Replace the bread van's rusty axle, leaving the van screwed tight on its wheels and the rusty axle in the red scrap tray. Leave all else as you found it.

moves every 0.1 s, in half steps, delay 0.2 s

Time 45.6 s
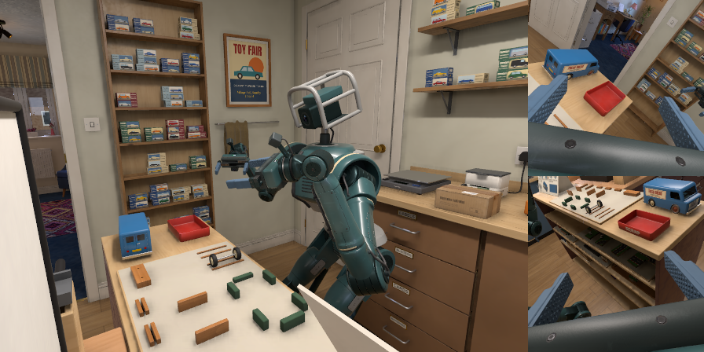C512 R463559559492532405400499508110e502602637 L484536443414517548543473586110e562596415

hold
R500496500 L500498500
R500488500e500488500 L500488500e500488500
R500478500e503478499 L500478500e500476500
R500468500e503466499 L500466500e502466501
R500458500e500458500 L500458500e500458500
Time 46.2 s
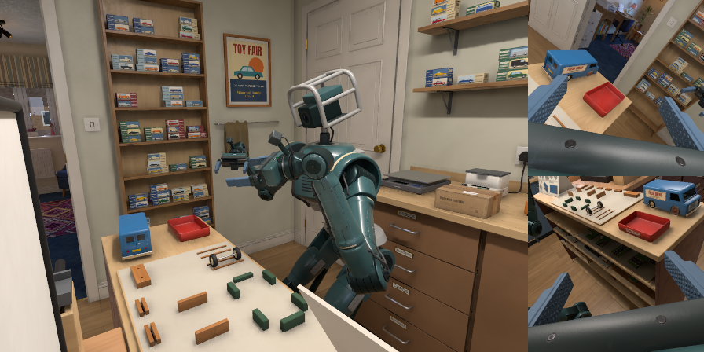C512 R462557559492532405400499508110e502601638 L484534443414517548543473586110e562595414

R500448500e495450502 L500448500e497450496
R500448500e494450504 L500448500e498450495
R500454500e497456501 L500454500e499454497
R500458500e500460500 L500458500e500460500
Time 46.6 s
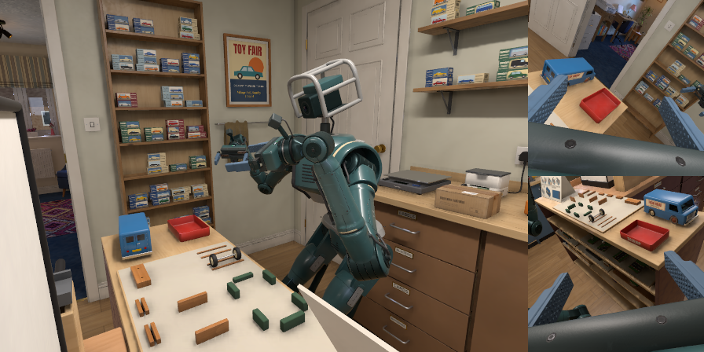C512 R463547559492532406400499508110e502592638 L484524443414517548543473586110e561585414

R500460500e500460500 L500460500e500460500
R500462500e502462501 L500462500e500462500
R500460500e500460500 L500460500e500460500
R500458500e498458499 L500458500e500458500
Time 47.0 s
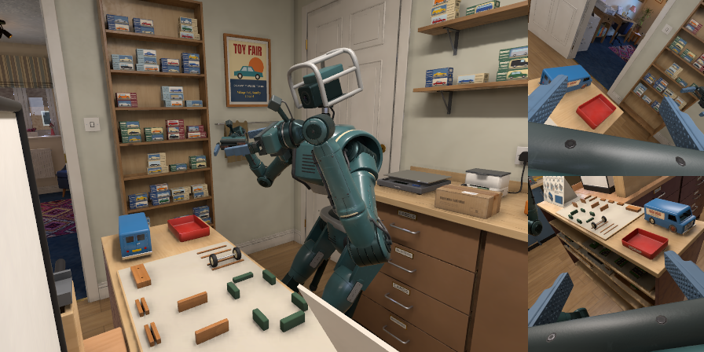C512 R463538559492532406400499508110e501582638 L484514443414517548543473586110e561576414

R500460500e501460498 L500460500e500460500
R500462500e501462498 L500462500e499462502
R500460500e500460500 L500460500e500462500
R500460500e500460500 L500460500e500460500
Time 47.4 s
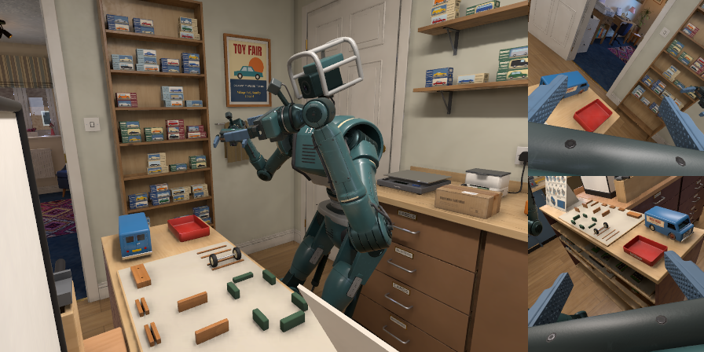C512 R463529559492532406400499508110e501574638 L484506443414517548543473586110e561567414

R500460500e500460500 L500460500e500460500
R500460500e500460500 L500460500e500460500
R500462500e503462499 L500462500e502462501
R500460500e503460499 L500462500e502462501
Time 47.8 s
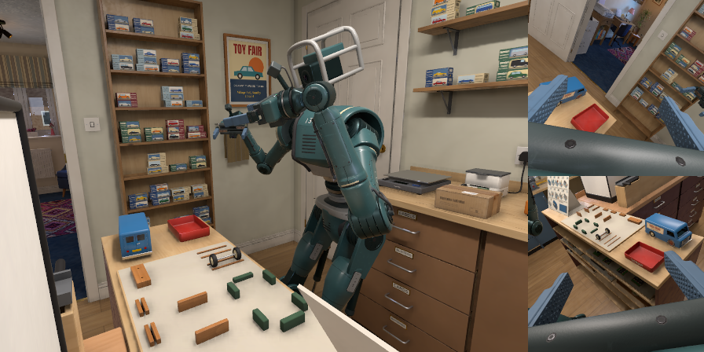C512 R463521559492532406400499508110e501565638 L484497443414517548543473586110e561558414

R500464500e504462497 L500464500e501464503
R500472500e509468495 L500472500e504470506
R500484500e506482496 L500482500e502482505
hold
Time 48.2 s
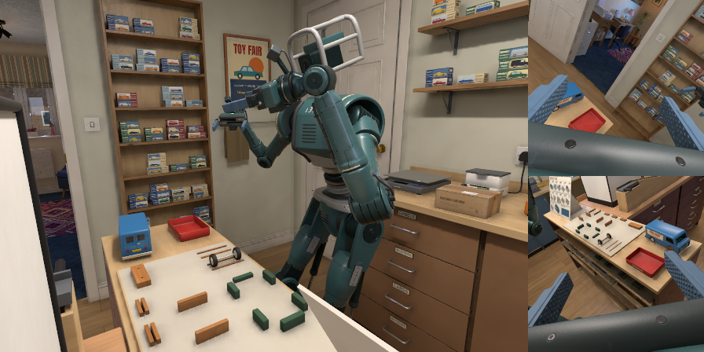C512 R462513559492532406400499508110e501556638 L484489443414517548543473586110e561550414

hold
hold
hold
hold
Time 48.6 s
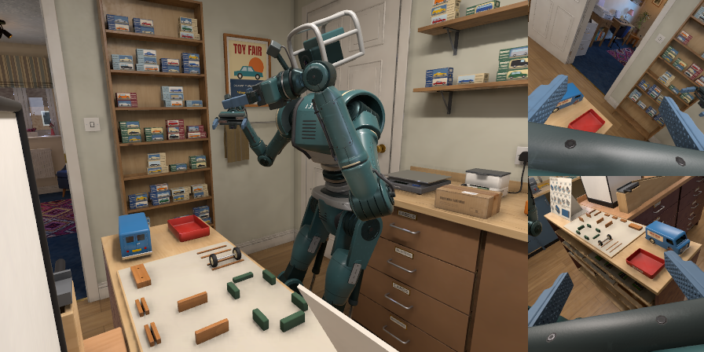C512 R462511559492532406400499508110e502554637 L484487443414517548543473586110e562548415

hold
B501503502
B502507505
B504511507
B505515510
B507519513
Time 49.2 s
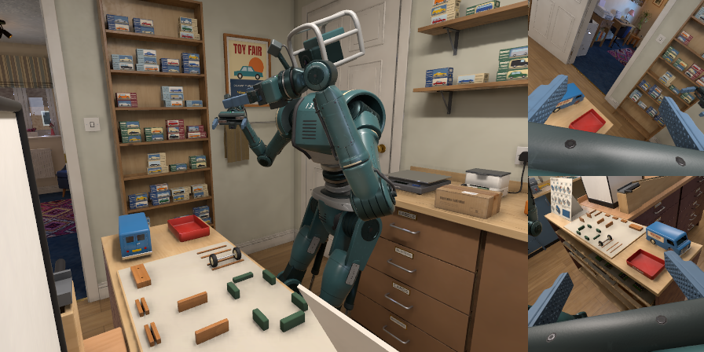C512 R462511557493532405400499507110e502554636 L485487442414517547542473587110e563548413

B508522515
B509525517
B509528519
B510531521
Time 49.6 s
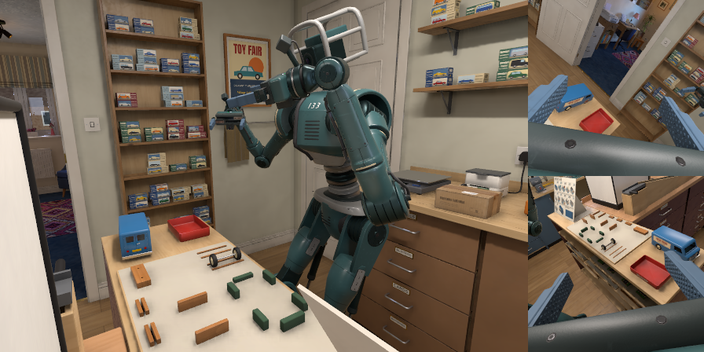C512 R462511547496532405400499504110e498554625 L488487432412517545540473588110e567548405

B511534523
B512536524
B512536525
B513537525
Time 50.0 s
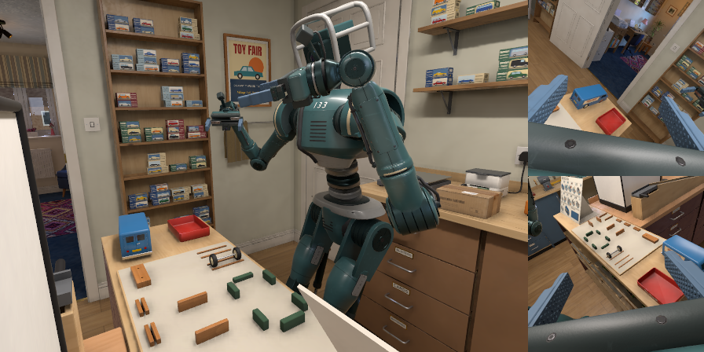C512 R462511524502532405400499497110e493554606 L496487412409517539533473590110e576548391

B513538526
B513539526
B512538526
B512537525
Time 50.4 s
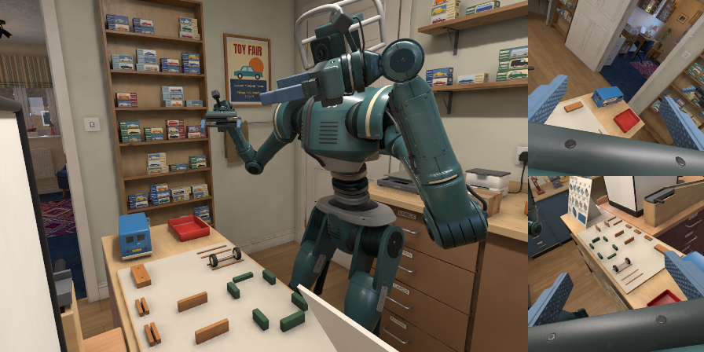C512 R464511499510532406401499490110e489554584 L506487390407517531526473593110e588547375

B512536525
B512534523
B511532522
B510530520
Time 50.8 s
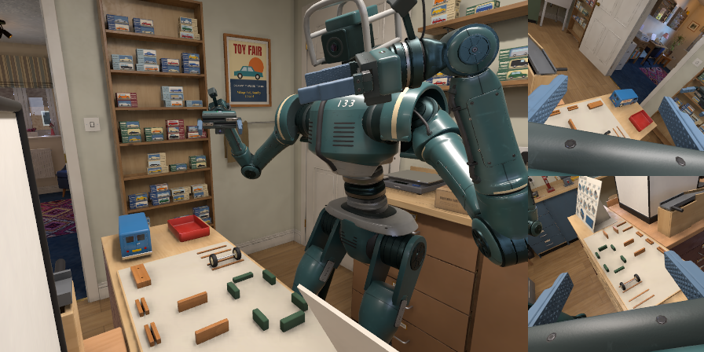C512 R468511474517532407402499482110e486554560 L519487368404517524519473594110e601547361

B509527518
B508523516
B507520514
B505516511
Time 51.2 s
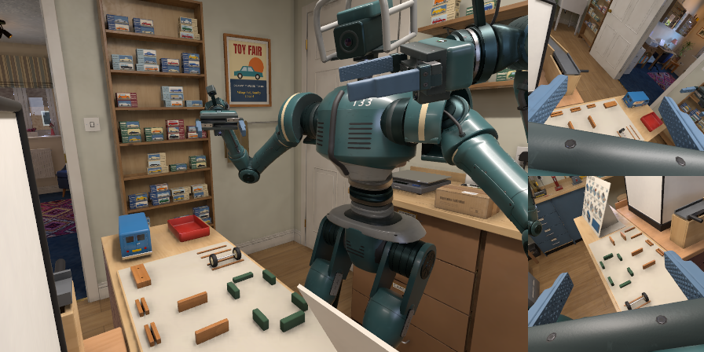C512 R472511454523532408403499476110e485554542 L530487352403516518513473595110e612548349

B504512508
B503508506
B502504503
hold
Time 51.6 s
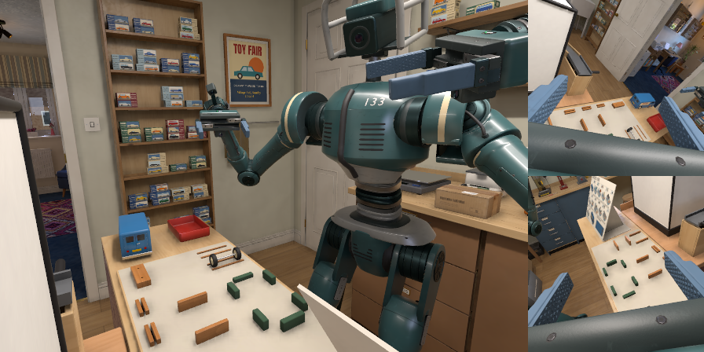C512 R476511443526532409404499472110e485554531 L536487343402516515510473596110e619548343

hold
hold
hold
hold
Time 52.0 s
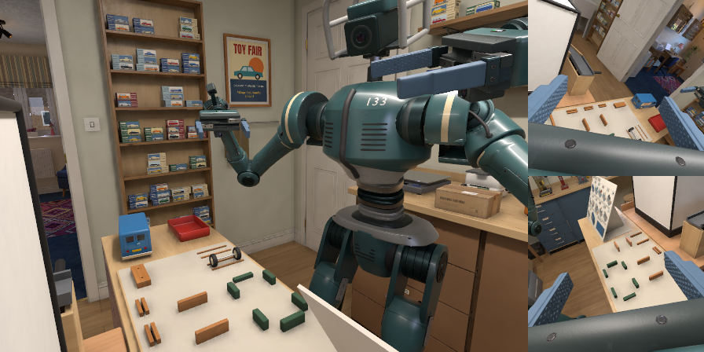C512 R476511442526532409404499472110e485554530 L537487342402517514509473596110e620548343

E490506
E465522
E432543
E403562
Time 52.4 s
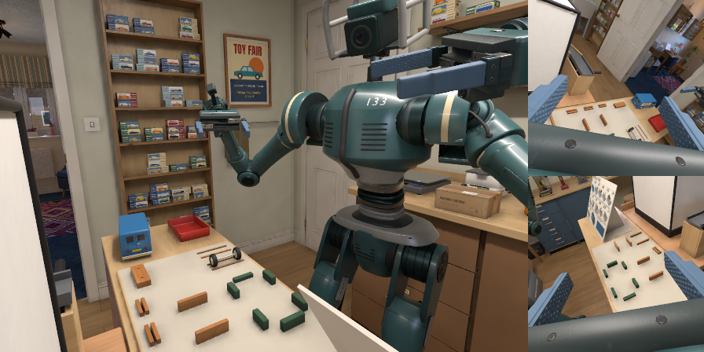C512 R476511442526532409404499472110e485554530 L537487342402517514509473596110e620548343

E387572
E391570
E413555
E447534
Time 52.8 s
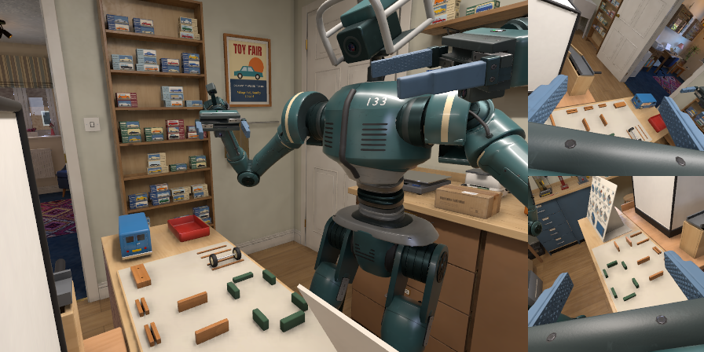C512 R476511442526532409404499472110e485554530 L537487342402517514509473596110e620547342

hold
hold
hold
hold
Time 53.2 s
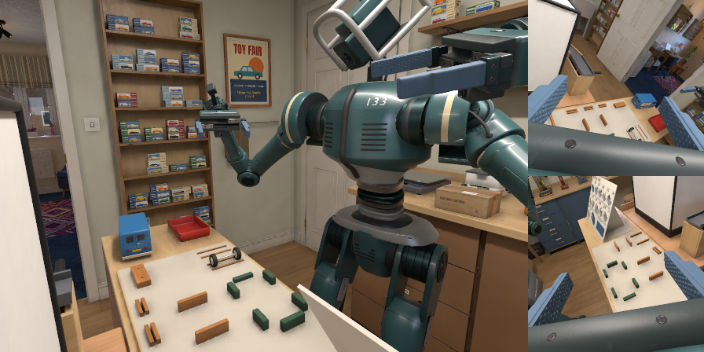C512 R476511442526532409404499472110e485554530 L537487342402517514509473596110e620547342

hold
hold
R504492503501488496500 L499494506488504500500
R510482503503476490500 L498488512474510500500
R511464506505462479500 L495480518457516502500
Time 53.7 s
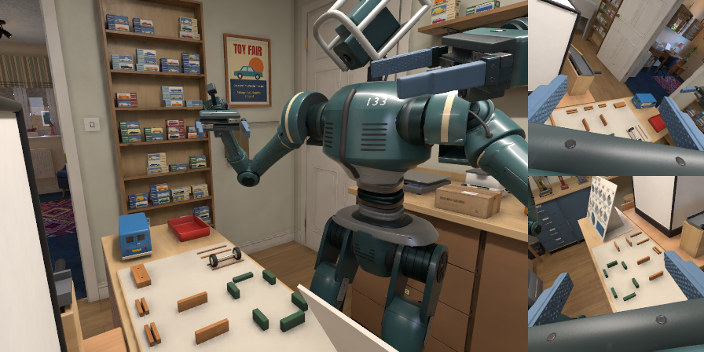C512 R476511442527532409404499471110e485554530 L537487342402517514510474596110e620547342

R509446505507454467500 L494472525443522504500
R500424502513458451500e433436460 L497470534433528504500
R489410492521468440500e435438446 L502470539426534505500
R481408477532482434500 L507474546426542507500
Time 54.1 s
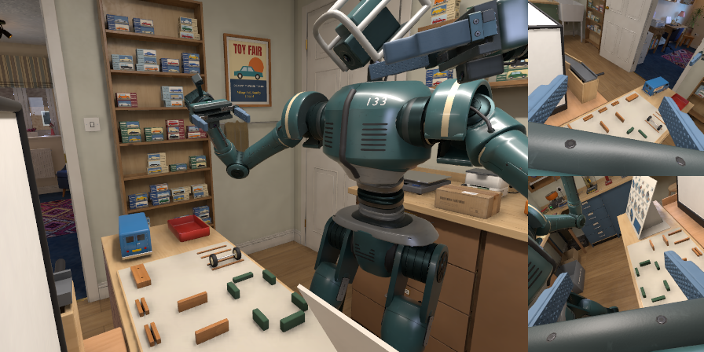C512 R478502443558527423418519445110e475545527 L536482347405522521523509597110e618542339

R475416462541496431500 L512478552432548508500
R471430451546506432500 L519482565442558510500e447468486
R470444443550512435500 L527486575452566509500e437474491
R469456435554516437500 L536490584473574508500
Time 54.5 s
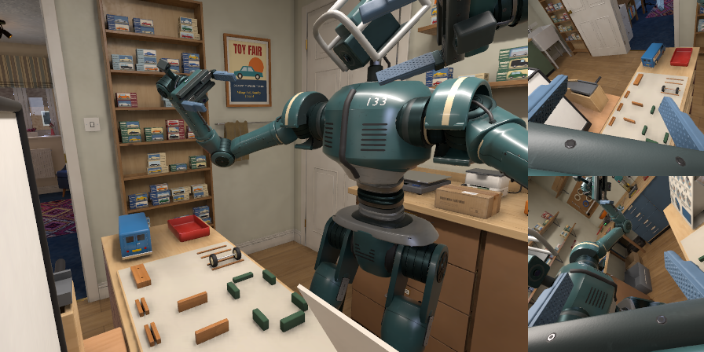C512 R473483437576511436447568450110e463532516 L538477357413532537549557567110e612532333

R470466429555518439500 L543490591496580501500
R469480423555522441500 L546488584520576491500
R469492421557524442500 L544484569538568477500
R470506417557526444500 L533484549548558461500
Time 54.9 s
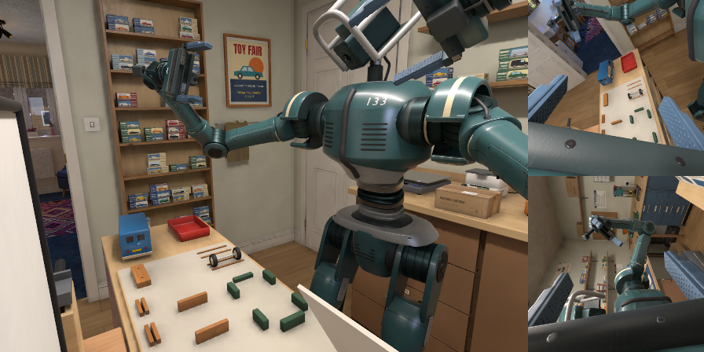C512 R467474423572505431484598489110e458523508 L547475376443537573571566523110e597528333

R468518414559528446500 L518486529550546449500
R466534414560532448500 L500492514546534438500
R466548414560534452500 L481500503541526431500
R466568416561538456500 L458512498533516424500
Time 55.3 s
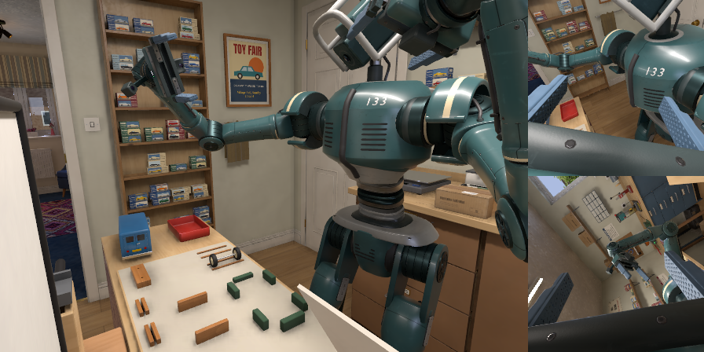C512 R460476405561510421527591532110e456516502 L552472385486517598594535508110e587532336

R465584422562540461500 L440526493524506421500
R463602436563542471500 L427542491514496419500
R461616450561540481500 L417556490506486418500
R458626468560538489500 L409572485500478419500
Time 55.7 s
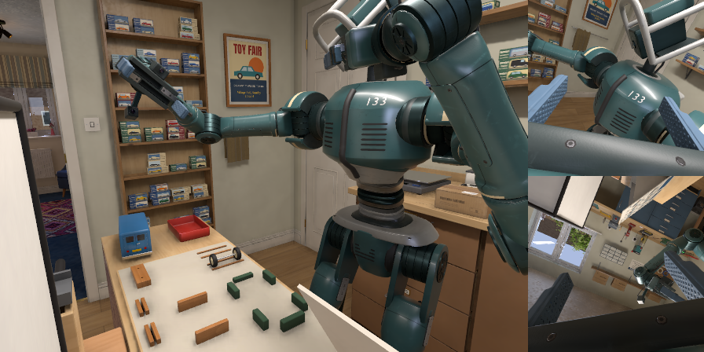C512 R453489389546528416560560553110e455509496 L544474385500499600599484500110e587537338

R457630488559536497500 L407586476493470424500
R454626509558532507500 L412596467488464431500
R450622527557528512500 L419602458483460437500
R447616547558524517500 L431604447480458442500
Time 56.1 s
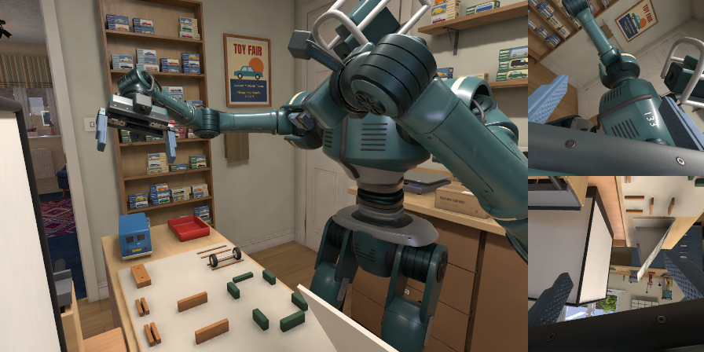C512 R443519382525565428581526552110e455505490 L523492380481503598566426515110e592536337

R444608563558520519500 L441604435477456450500
R444594579558516521500 L456596427478458458500
R442580592559512523500 L468586427479462465500
R442562607561510523500 L477572434480468473500
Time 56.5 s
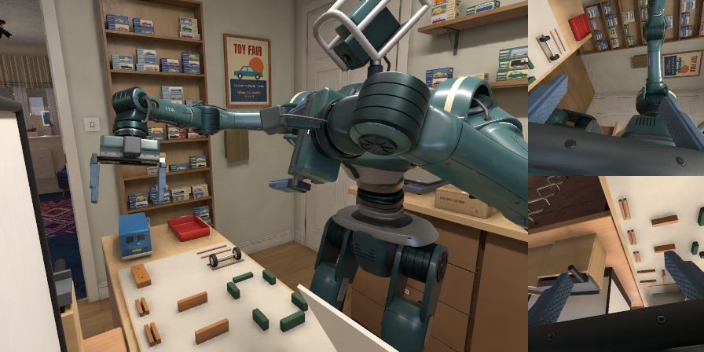C512 R432543394505592460587516547110e455502486 L508514368458529586523411540110e597532334

R443546613562508521500 L486556443483472479500
R449528614558506517500 L492540458488480486500
R456516607555504514500 L494528471491486491500
R464504592547504513500 L496514485
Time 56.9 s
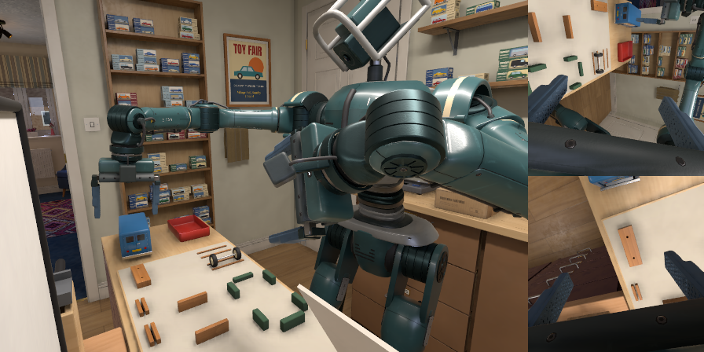C512 R419556417487599504588509546110e455500484 L504528354447548570495416553110e601529332

R472498577539502510500 L499504496498498498500
R482498556529502506500
R488498537520502503500 L500498502
R493498517510500501500
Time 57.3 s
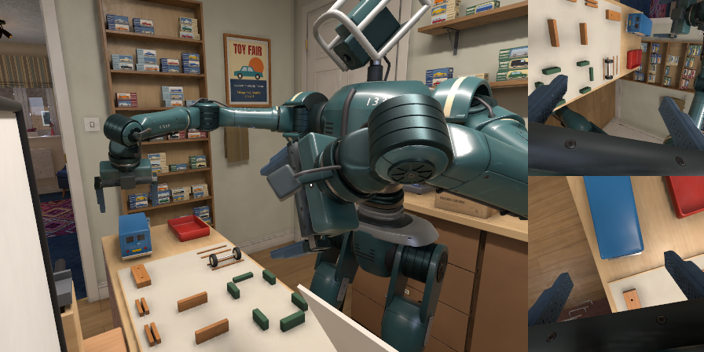C512 R411557436480591536589502546110e455499484 L503531351446551567489417555110e602528332

R497500506
hold
hold
R493522517
R485544534
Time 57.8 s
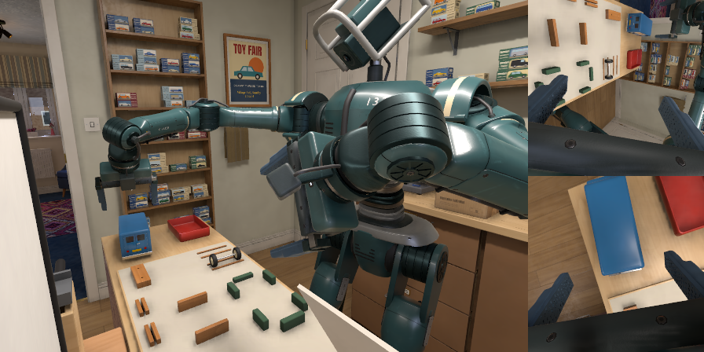C512 R410556440479588542589500545110e455499483 L503531351446551567489417555110e602528332

R478564551
R475576557500500500490
R476582553
R477578545500500500492
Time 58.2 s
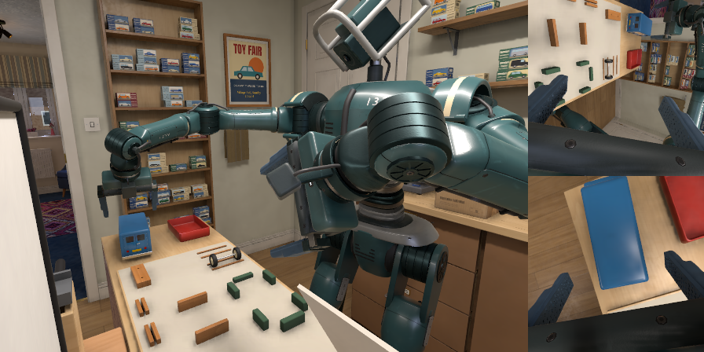C512 R407565446479588542589500545110e455502488 L503531352446551567489417555110e602528332

R483564534
R489546523
R494524511
hold
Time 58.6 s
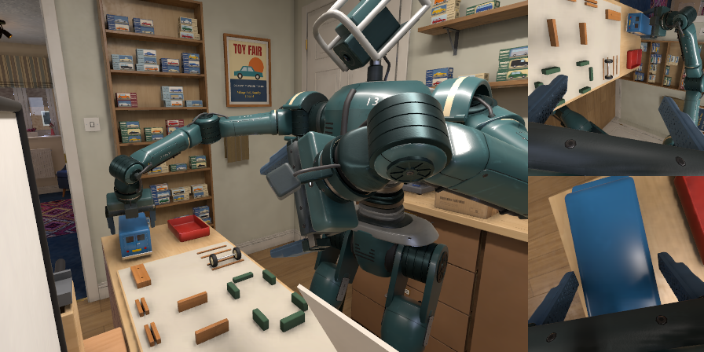C512 R402581456479588542589499545096e455510492 L503531352446551567489417555110e602528332

hold
R500500500500500500460
R500500500500500500460
R500500500500500500460
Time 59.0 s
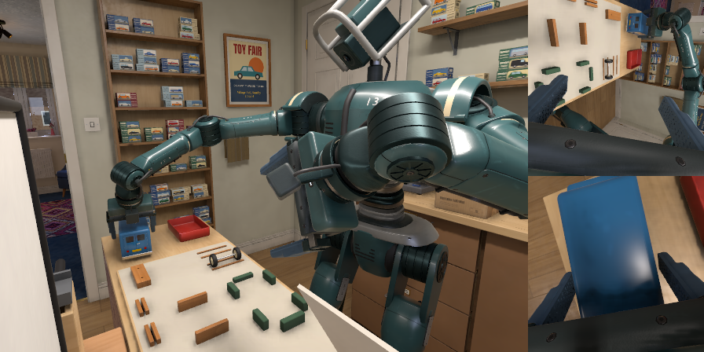C512 R402584458479588542589500545096e455511492 L503531351446551567489417555110e602528332

R500500500500500500460
R500500500500500500460
R500500500500500500490
R500500500500500500490
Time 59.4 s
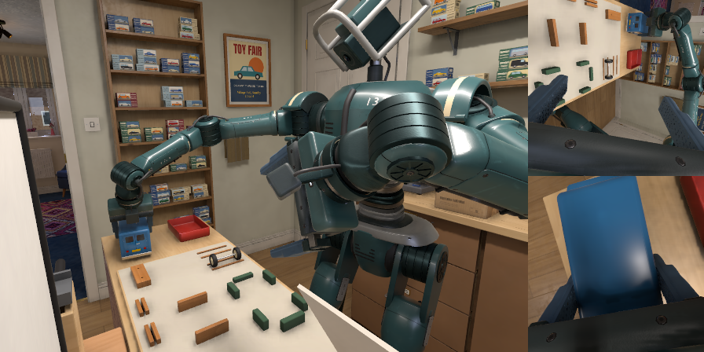C512 R402584458479588542589500545078e455511493 L503531352446551567489417555110e602528332

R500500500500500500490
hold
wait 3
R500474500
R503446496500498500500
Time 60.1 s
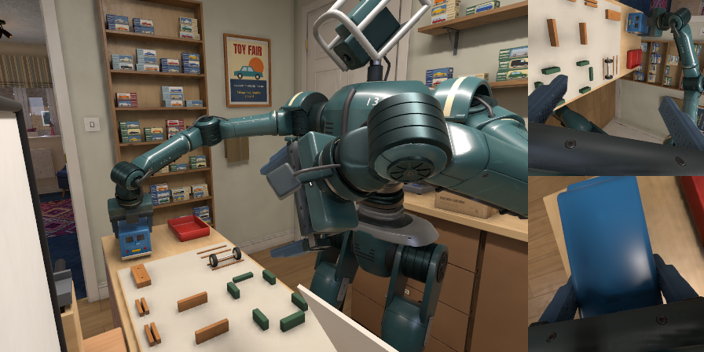C512 R402584458479588542589500545078e455511493 L503531352446551567489417555110e602528332

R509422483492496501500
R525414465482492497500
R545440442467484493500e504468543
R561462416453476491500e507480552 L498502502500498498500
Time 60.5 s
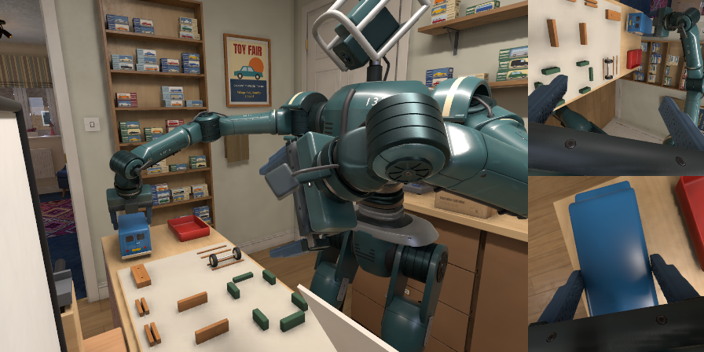C512 R402575456478589539588501547079e455507496 L503531352446551567489417555110e601528332

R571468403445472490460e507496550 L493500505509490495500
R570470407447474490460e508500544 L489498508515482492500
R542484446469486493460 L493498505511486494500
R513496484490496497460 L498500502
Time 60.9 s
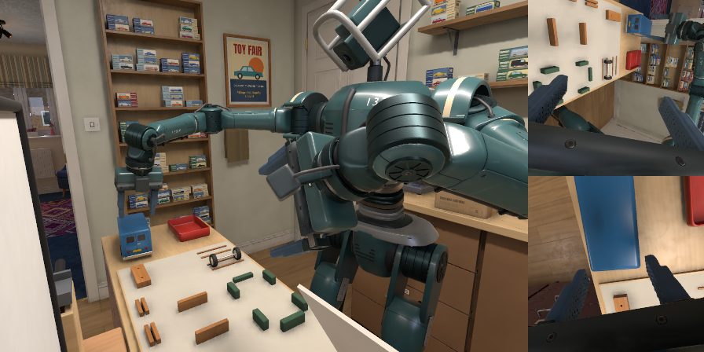C512 R415564440480598506580513558067e456502505 L503531352445550566487416553110e602528332

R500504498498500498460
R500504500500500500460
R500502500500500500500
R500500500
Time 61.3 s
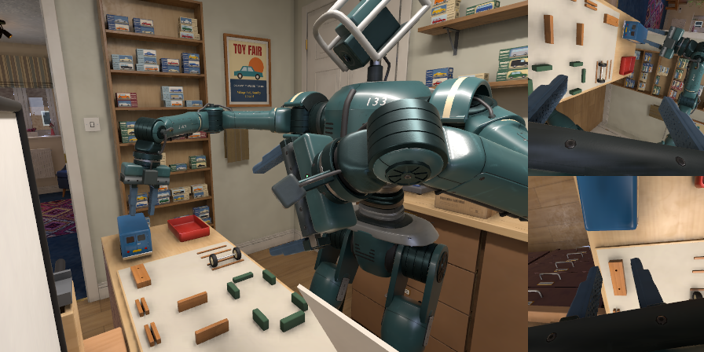C512 R420562433483598491577519561031e456502508 L502531353442549565481414547110e603529332

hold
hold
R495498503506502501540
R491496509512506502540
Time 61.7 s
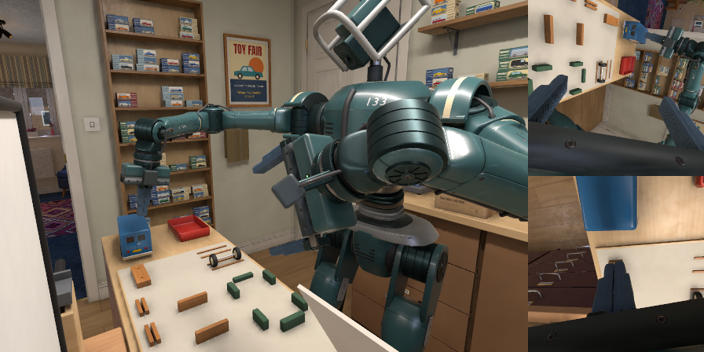C512 R420562433483598491577519561000e456502508 L502531353442549565481414547110e603529332

R488496510516508502540
R486496514518510503540
R484494516519510505540
R484494516521510505540
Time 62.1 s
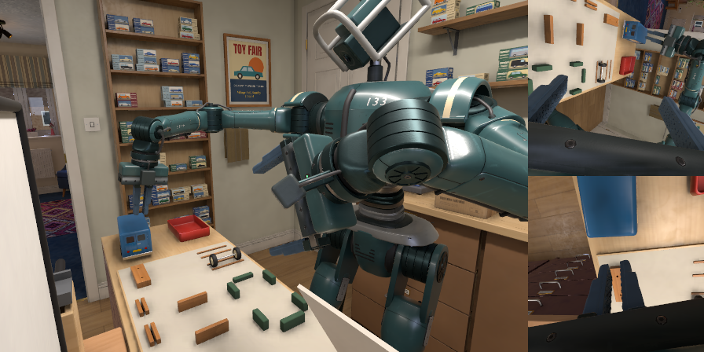C512 R419561434482598497578516560012e456501505 L502531353442549565481414547110e603529332

R484494514524510504540
R484494514524512504540
R484494516522512503540
R484494516522510503540
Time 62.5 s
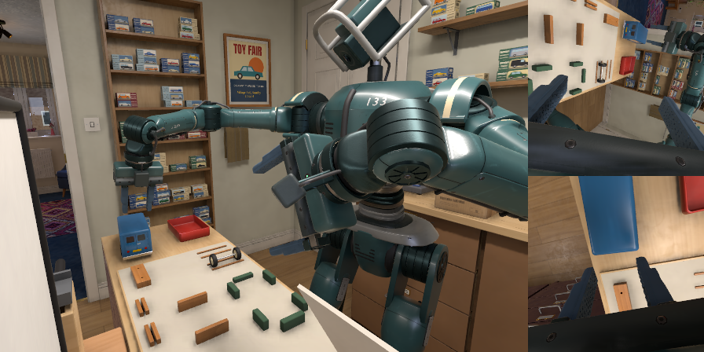C512 R415560438479596516583509555053e455500498 L502530353442549565481414548110e603529332

R484494514522510503539
R486492512519508505500
R488494510516506504500
R493496509510506501500
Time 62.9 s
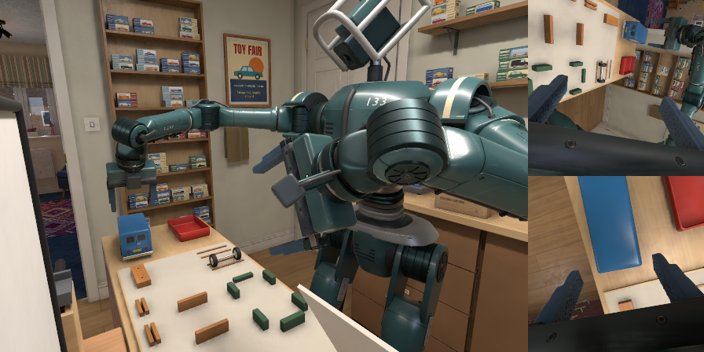C512 R411558441479592533587502549089e455499490 L502530353442549565481414548110e603529332

R495498505506504501500
hold
hold
hold
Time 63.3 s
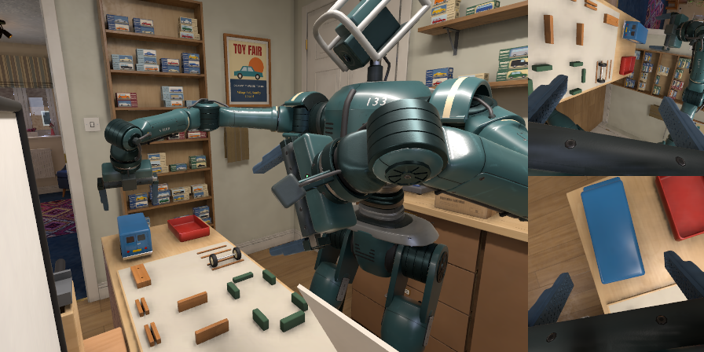C512 R409557443479588542589500545110e455499486 L502530353442549565481414548110e603529332

R494522513500498500500
R486544526500496500490
R480566539500496500500
R477576545498496500490
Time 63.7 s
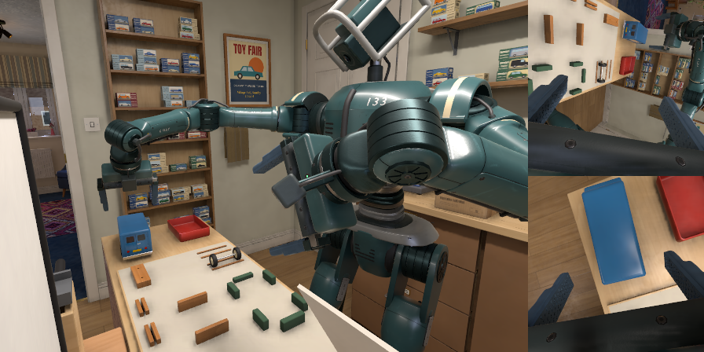C512 R409558443478588542589500546110e455500487 L502530353442549565481414547110e603529332

R477580543
R480572538500498500500
R486558526
R489542519
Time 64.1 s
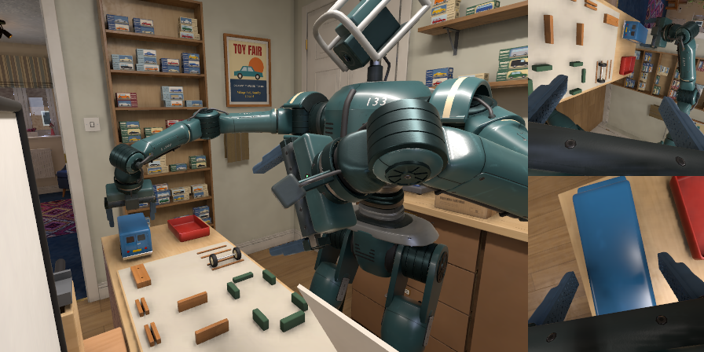C512 R404575453478588541588500548096e455506492 L502530353442549565481414548110e603529332

R492522511
hold
hold
R500500500500500500460
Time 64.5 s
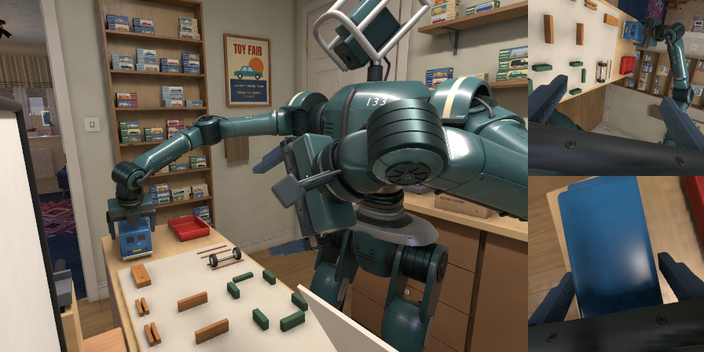C512 R401584457477588541587499549096e455511493 L502530353442549565481414547110e603529332

R500500500500500500460
R500500500500500500460
R502500500500500500460
R500498500500500500490
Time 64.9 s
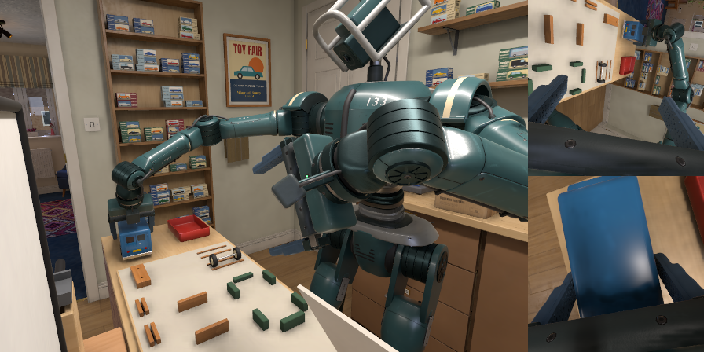C512 R401584457477588541587500549084e455511493 L502530353442549565481414547110e603529332

R500498500500500500490
R500498498500500500490
hold
hold
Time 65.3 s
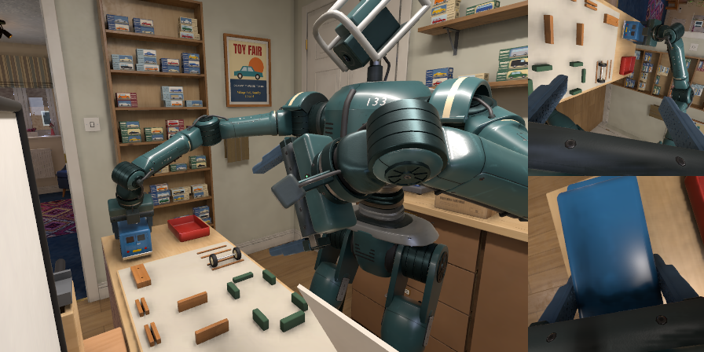C512 R401584457477588541587500549078e455511493 L502531353442549565481414547110e603529332

R500498500
hold
hold
hold
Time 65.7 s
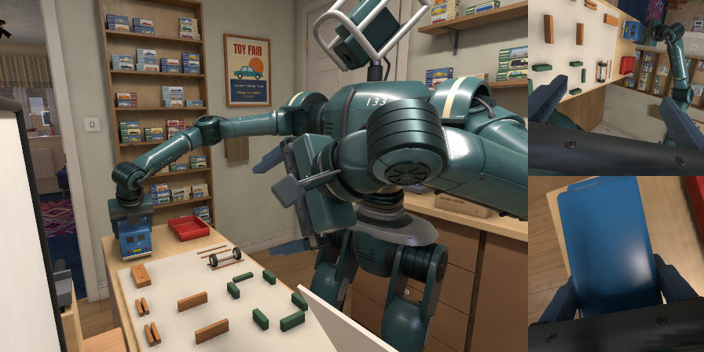C512 R401584457477588541587500549078e455511493 L502530353442549565481414547110e603529332

hold
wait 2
R500470498
R503444496498500500500
R510422485492496501500e498458524
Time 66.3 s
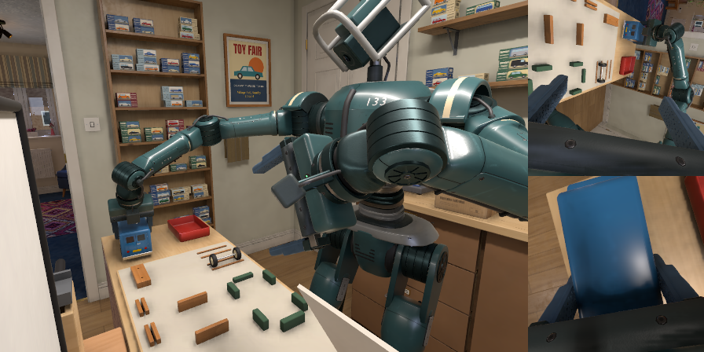C512 R401584457477588541587500549078e455511493 L502530353442549565481414547110e603529332

R525414467484492498500
R546428438466484495500
R563448414453478493500
R573458404447474490500
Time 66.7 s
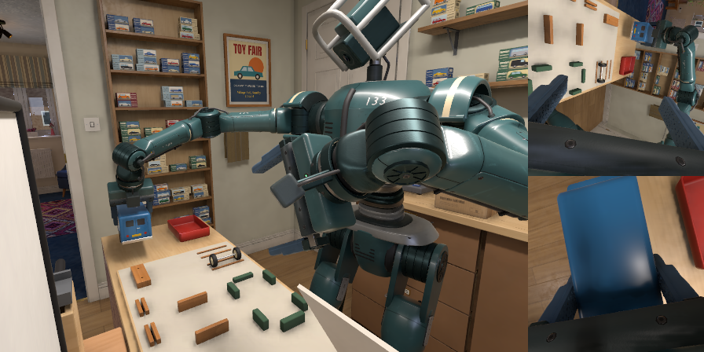C512 R404571454478591534586502551078e455504498 L502530353442549565481414547110e603528332

R575458400445472490500 L500498502502498498500
R580460399443472490500 L493498505511488496500
R580458399443474490500e508506529 L486498510520478491500
R580456399443474490500e505506519 L482498512526470486500
